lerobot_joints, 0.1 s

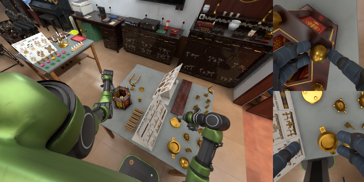R joints -5 1 127 39 -106 115, 463 -127 1146, 17 -2 -99, -9 -100 0, 53, tips 0 -36 145, 12 35 146, -12 34 146. L joints 34 29 62 -17 -69 -139, 552 550 985, -6 -21 -98, 30 93 -22, 25, tips 0 22 146, 12 -20 147, -12 -19 147. Torso joints 822. Base. Head 28 53. Camera 100 36 1820, 53 28 -80, 47 -88 0
{"right_j1.pos": -4.6, "right_j2.pos": 0.7, "right_j3.pos": 126.7, "right_j4.pos": 39.2, "right_j5.pos": -105.6, "right_j6.pos": 114.6, "right_grip.pos": 42, "right_thumb_x.pos": 0.0, "right_thumb_y.pos": -35.6, "right_thumb_z.pos": 145.2, "right_index_x.pos": 11.5, "right_index_y.pos": 34.6, "right_index_z.pos": 146.5, "right_middle_x.pos": -11.5, "right_middle_y.pos": 34.4, "right_middle_z.pos": 146.3, "left_j1.pos": 33.9, "left_j2.pos": 28.7, "left_j3.pos": 62.0, "left_j4.pos": -17.2, "left_j5.pos": -69.1, "left_j6.pos": -138.5, "left_grip.pos": 20, "left_thumb_x.pos": 0.0, "left_thumb_y.pos": 22.2, "left_thumb_z.pos": 145.7, "left_index_x.pos": 11.5, "left_index_y.pos": -19.9, "left_index_z.pos": 146.8, "left_middle_x.pos": -11.5, "left_middle_y.pos": -19.5, "left_middle_z.pos": 147.0, "t1.pos": 822.3, "forward.pos": 0.0, "left.pos": 0.0, "turn_left.pos": 0.0, "pan.pos": 28.0, "tilt.pos": 52.7}

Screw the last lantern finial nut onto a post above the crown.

{"right_j1.pos": -4.6, "right_j2.pos": 0.7, "right_j3.pos": 126.7, "right_j4.pos": 39.1, "right_j5.pos": -105.6, "right_j6.pos": 114.6, "right_grip.pos": 42, "right_thumb_x.pos": 0.0, "right_thumb_y.pos": -35.6, "right_thumb_z.pos": 145.3, "right_index_x.pos": 11.5, "right_index_y.pos": 34.9, "right_index_z.pos": 146.5, "right_middle_x.pos": -11.5, "right_middle_y.pos": 34.7, "right_middle_z.pos": 146.3, "left_j1.pos": 33.1, "left_j2.pos": 30.7, "left_j3.pos": 58.7, "left_j4.pos": -26.8, "left_j5.pos": -82.0, "left_j6.pos": -103.3, "left_grip.pos": 25, "left_thumb_x.pos": 0.0, "left_thumb_y.pos": 25.1, "left_thumb_z.pos": 145.8, "left_index_x.pos": 11.5, "left_index_y.pos": -22.4, "left_index_z.pos": 146.8, "left_middle_x.pos": -11.5, "left_middle_y.pos": -23.3, "left_middle_z.pos": 147.0, "t1.pos": 822.3, "forward.pos": 0.2, "left.pos": 0.2, "turn_left.pos": 0.0, "pan.pos": 27.9, "tilt.pos": 52.6}
